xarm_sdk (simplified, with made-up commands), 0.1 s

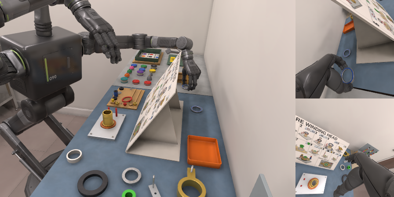R 430 -73 327, 0 0 -100, 100 0 0, 96, tips 15 -12 123, 21 106 124, 4 106 125, -13 107 122, -28 104 102. L 585 392 64, 1 -1 -100, -76 65 -1, 50, tips 15 -9 125, 23 -74 125, 6 -74 126, -10 -43 56, -22 -42 51. Base. Camera 857 -558 533, -41 77 -50, 87 49 3
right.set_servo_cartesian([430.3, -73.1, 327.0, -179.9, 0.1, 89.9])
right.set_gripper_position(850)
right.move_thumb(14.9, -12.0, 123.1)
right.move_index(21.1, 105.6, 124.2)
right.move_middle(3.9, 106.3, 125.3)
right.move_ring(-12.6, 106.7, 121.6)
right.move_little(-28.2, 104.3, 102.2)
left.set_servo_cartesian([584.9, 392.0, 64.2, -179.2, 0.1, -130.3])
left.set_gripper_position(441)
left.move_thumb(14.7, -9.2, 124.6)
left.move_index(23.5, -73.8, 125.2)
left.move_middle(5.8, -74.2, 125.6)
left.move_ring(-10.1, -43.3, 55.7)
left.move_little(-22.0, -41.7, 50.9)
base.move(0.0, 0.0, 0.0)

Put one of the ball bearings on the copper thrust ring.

right.set_servo_cartesian([430.3, -73.4, 326.9, -179.8, 0.1, 89.9])
left.set_servo_cartesian([549.8, 393.2, 87.6, -179.2, 0.0, -132.8])
left.set_gripper_position(311)
left.move_thumb(15.5, -19.5, 124.3)
left.move_index(23.6, -69.8, 124.9)
left.move_middle(5.8, -70.5, 124.7)
left.move_ring(-10.2, -43.6, 55.5)
left.move_little(-21.6, -41.7, 50.9)
base.move(0.1, -0.1, 0.0)
